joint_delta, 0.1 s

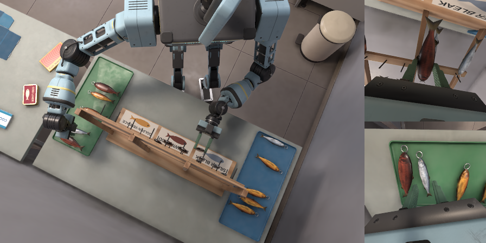R joints 36 66 -8 73 66 -88 -87, 409 -643 63, 0 1 -100, -96 26 0, 36. L joints 40 14 -51 102 -46 -29 65, 543 -28 141, 89 -46 -2, 46 89 0, 40. Torso joints 431. Base. Camera 658 -124 1447, -18 1 -98, 6 100 0

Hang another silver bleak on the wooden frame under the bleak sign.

L500500500500499500500498
